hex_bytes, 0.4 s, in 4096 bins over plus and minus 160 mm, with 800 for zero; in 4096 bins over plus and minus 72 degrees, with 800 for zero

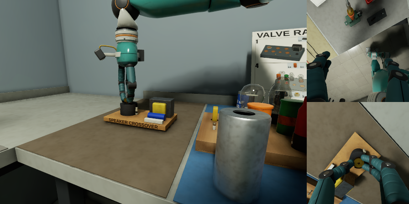R -72 78 430, -1 100 0, -36 0 93, 15, tips 0 -16 145, 12 15 146, -12 16 146. L -440 -150 -89, 0 100 0, 82 0 57, 126, tips 0 75 145, 12 -74 147, -12 -74 147. Base. Head -34 12. Camera 143, 0 21 98, 100 0 0

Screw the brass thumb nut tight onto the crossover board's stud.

81A808801800804D73FFF8007EE80380081180680080D800800800800800800800000800800800800800800800800800800800800800800
